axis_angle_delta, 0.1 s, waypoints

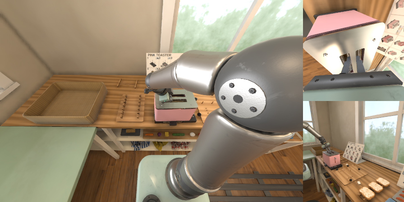R 427 33 1006, 28 -47 -84, 95 2 30, 16. Base. Camera 9 150 1481, 64 0 -77, 0 -100 0

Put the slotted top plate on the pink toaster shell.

position: 0.0 0.0 -0.9; rotation: -0.36 0.39 0.85 0.4; gripper: 0.0
base: 0.0 -0.1 0.0
